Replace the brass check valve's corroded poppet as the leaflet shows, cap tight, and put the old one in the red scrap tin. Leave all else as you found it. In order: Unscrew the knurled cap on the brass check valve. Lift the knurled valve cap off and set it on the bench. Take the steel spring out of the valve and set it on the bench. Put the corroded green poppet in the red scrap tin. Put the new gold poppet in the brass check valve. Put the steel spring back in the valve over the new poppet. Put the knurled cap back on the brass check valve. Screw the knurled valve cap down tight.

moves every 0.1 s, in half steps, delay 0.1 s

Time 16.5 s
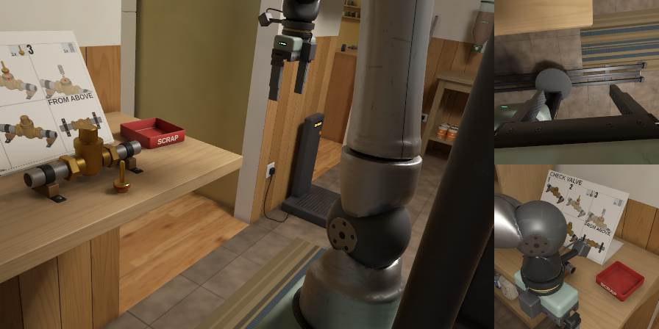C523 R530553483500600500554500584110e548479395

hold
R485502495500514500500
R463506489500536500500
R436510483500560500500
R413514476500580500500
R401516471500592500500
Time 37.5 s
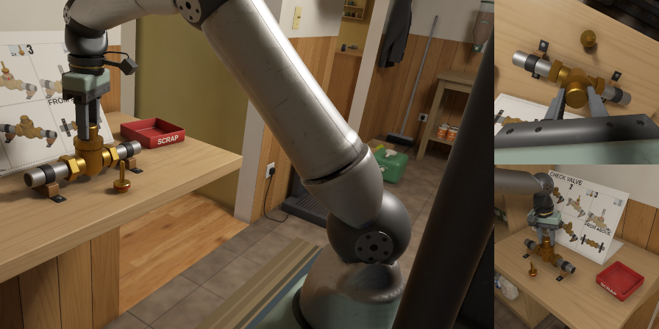C523 R428579454500600500501500400036e492502393

R500500500500390500500
R500500500500392500500
R500500500500392500500
R500500500500390500500
R500500500500390500500
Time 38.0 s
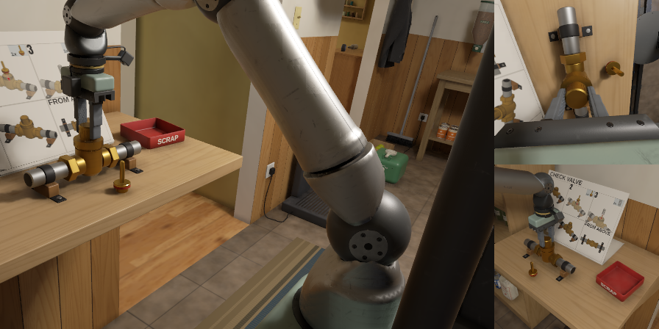C523 R428579454500600500581500442036e496500399

R500500500500392500500
R502500499500392500500
R502500499500392500500
R502500499500390500500
R502500499500390500500
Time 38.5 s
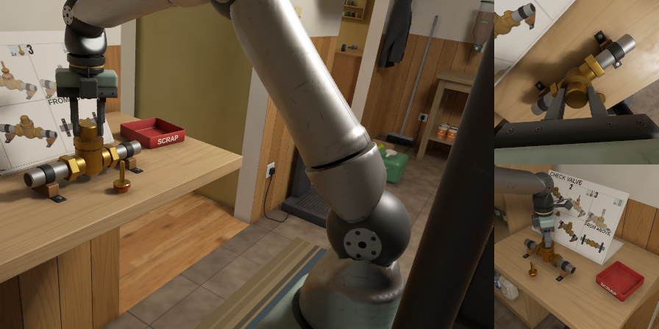C523 R428579454500600500587500550036e500498404

R502500499500392500500
R502500499500392500500
R502500499500390500500
R502500499500392500500
R502500499500392500500
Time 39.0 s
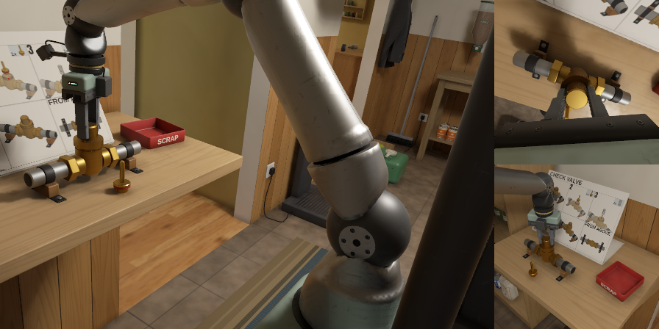C523 R428579454500600500499500600036e504498410

R502500499500390500500
R502500499500390500500
R502500499500392500500
R500500500500392500500e507502515
R500500500500390500500
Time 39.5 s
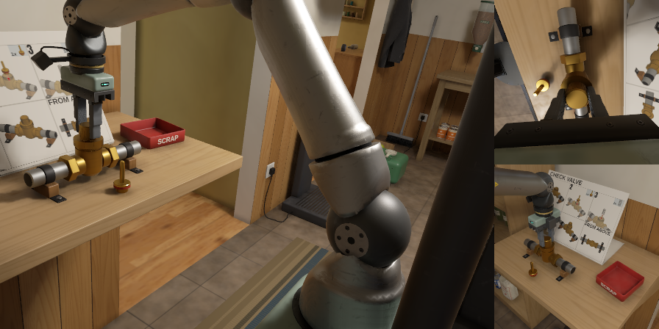C523 R428579454500600500413500550036e507498415

R500500500500390500500
R500500500500392500500
R500500500500392500500
R500500500500394500500
R500500500500410500500
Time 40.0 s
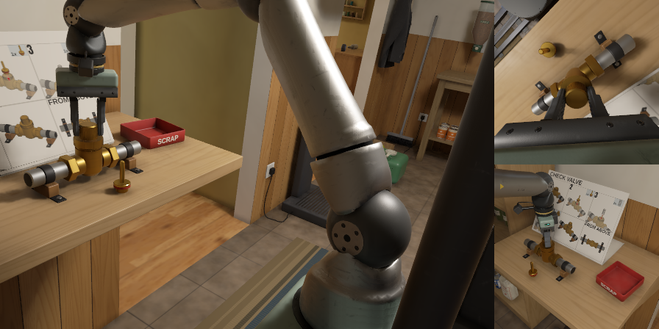C523 R428579454500600500413500450036e510499420

R500500500500432500510
R500500500500464500500
hold
hold
R500500500500500500500
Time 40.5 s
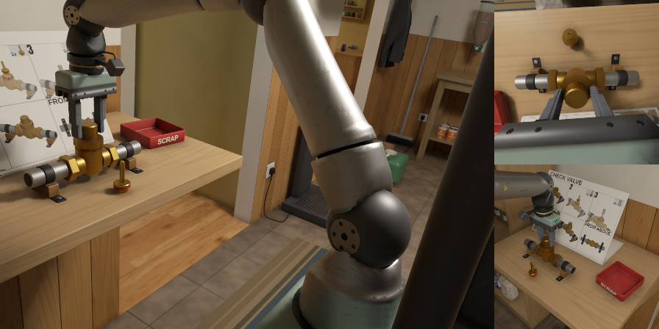C523 R428579454500600500450500414046e511500424

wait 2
R500500500500546500500
R500500500500594500500
R500500500500608500500
R500500500500608500500
R500500500500608500500
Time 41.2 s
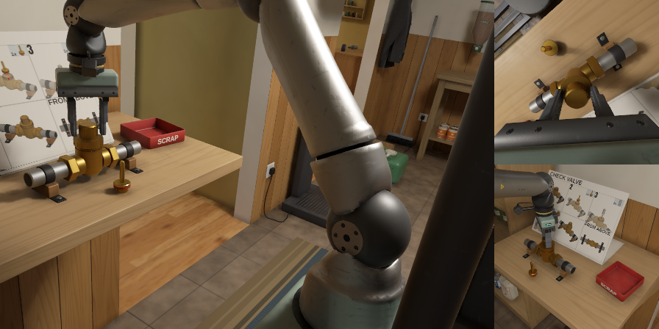C523 R428579454500600500407500463046e510499420

R500500500500608500500
R500500500500610500500
R500500500500610500500
R500500500500608500500
R500500500500608500500
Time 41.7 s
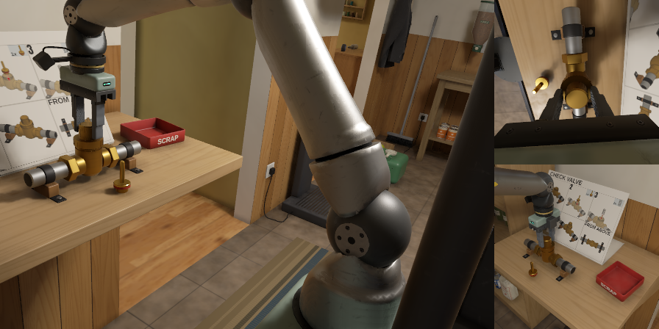C523 R428579454500600500415500553046e507498415

R500500500499608498500
R500500500499608498500
R500500500500608500500
R502500499500608500500
R500500500500610500500
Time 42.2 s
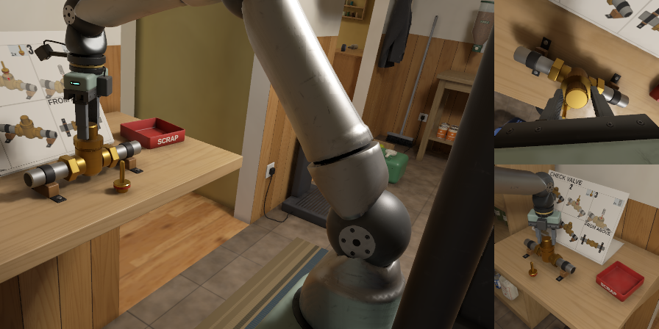C523 R428579454500600500513500599046e504498409

R500500500500610500500
R500500500500608500500
R500500500500608500500
R500500500500610500500
R500500500500610500500
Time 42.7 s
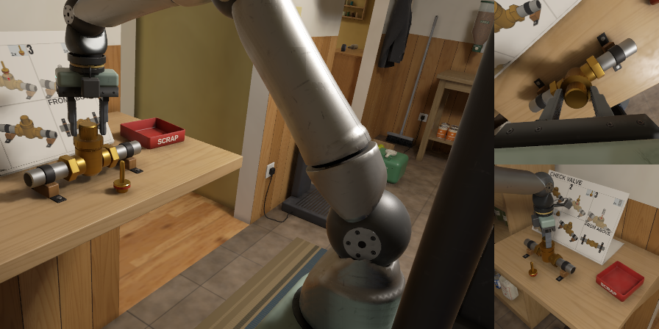C523 R428579454500600500593500538046e500498404

R500500500500608500500
R500500500500608500500e483506475
R500500500500608500500
R500500500500608500500
R500500500500608500500
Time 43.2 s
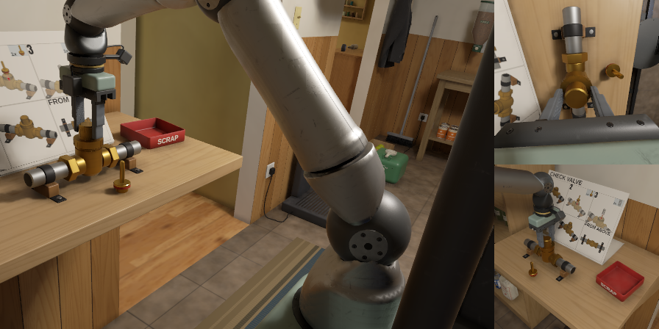C523 R428579454500600500579500439046e496499398

R500502500500610500500
R500500500500610500500
R500500500500608500500
R500500500500608500500
R500500500500606500500
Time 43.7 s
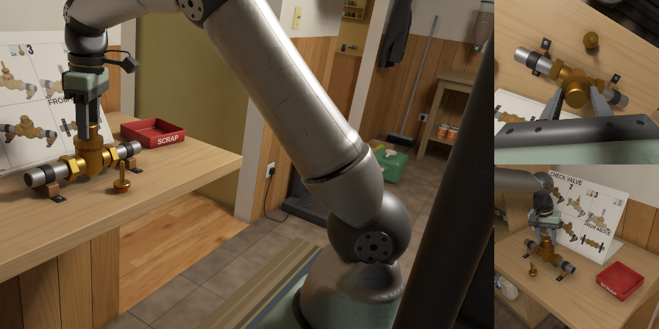C523 R428579454500600500487500401046e492502393

R500500500500590500500
R500502500500566500500
R500500500500536500500
R500498500500512500500
hold
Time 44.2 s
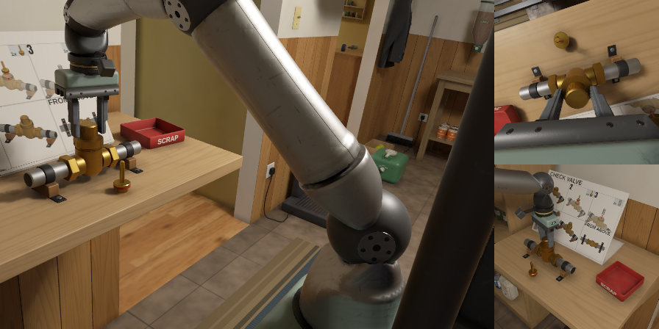C523 R428579454500600500431500427046e489504389

R500500500500500500460
R500500500500500500460
R500500500500498500460
hold
hold
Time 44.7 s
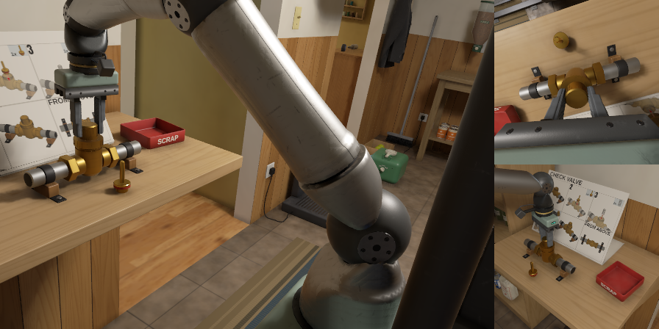C523 R428579454500600500432500427036e489504389

hold
R500500500500454500500
R500500500500408500500
R500498500500392500500
R500498500500392500500e514490515
R500496500500392500500
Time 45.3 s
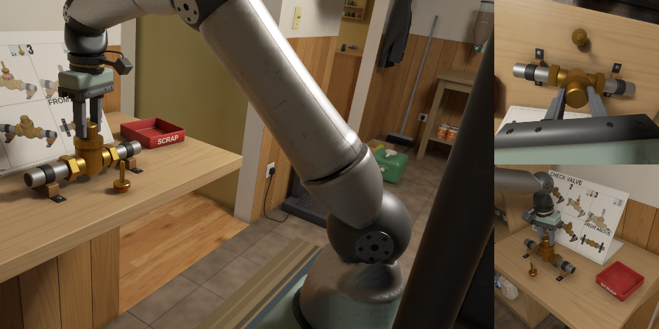C523 R428579454500600500470500405036e492502392

R500496500500392500500
R500496500500390500500
R500494500500390500500
R500494500500392500500
R500494500500392500500
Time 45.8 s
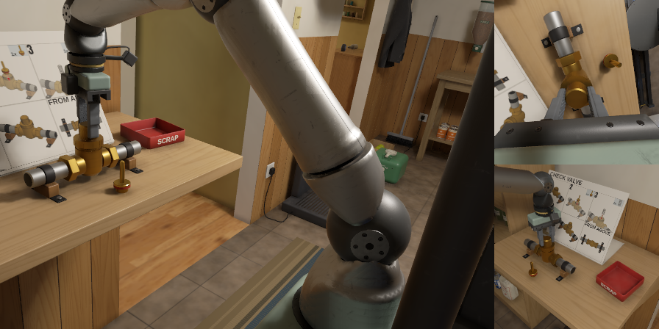C523 R428579454500600500575500434036e495500397

R500494500500390500500
R500494500500390500500
R502494499500392500500
R502494499500390500500
R502494499500390500500
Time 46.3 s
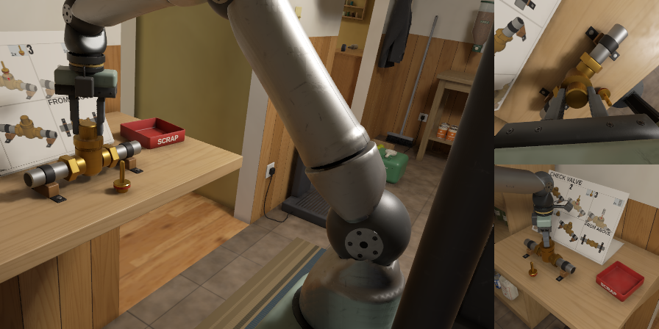C523 R428579454500600500595500531036e500498403

R502494499500392500500
R502494499500392500500
R502494499500390500500
R502494499500392500500
R502494499500392500500
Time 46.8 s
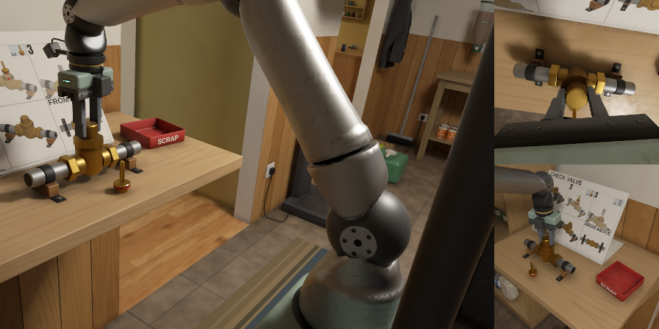C523 R428579454500600500520500598036e503498408

R502494499500392500500
R502494499500390500500
R502494499500390500500
R503494501500392500500
R503494501500392500500
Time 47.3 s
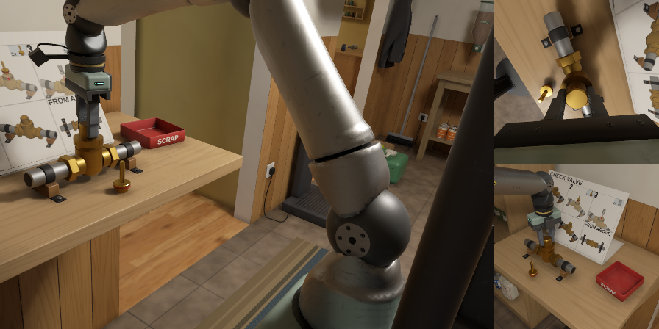C523 R428578454500600500426500567036e506498414

R500494500500390500500
R500494500500390500500e507504512
R500494500500392500500
R500494500500392500500
R500494500500394500500
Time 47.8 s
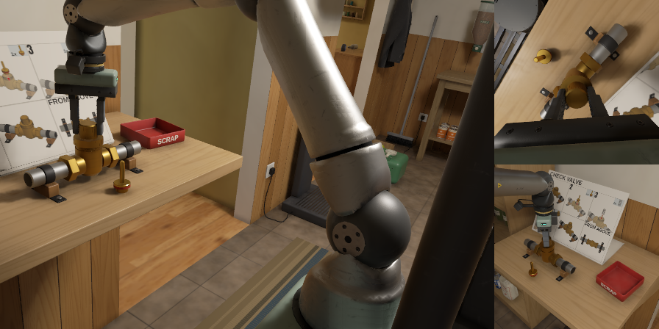C523 R428578454500600500402500479036e509499419

R500498500500410500500
R500500500500432500500
R502500499500464500500
R502500499500488500500
R500500500
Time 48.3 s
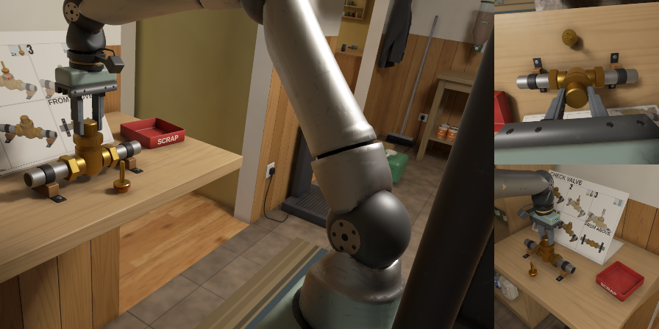C523 R428578454500600500449500414036e511500423

hold
R500496500500504500500
R500478500500520500500
R499456498500540500500
R501442495500566500500
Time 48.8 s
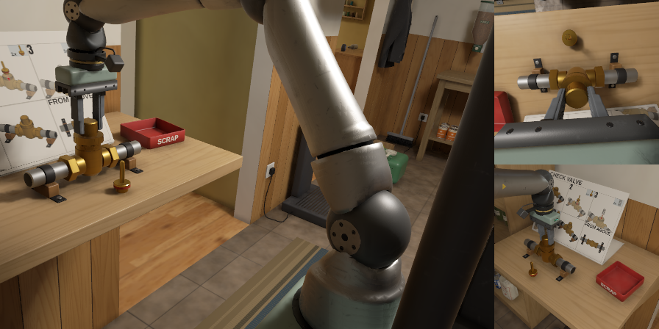C523 R428577454500600500447500415036e511499422

R505440490500584500500
R510456473500594500500
R517478455500598500500
R523496437500600500500
R525506429500602500500
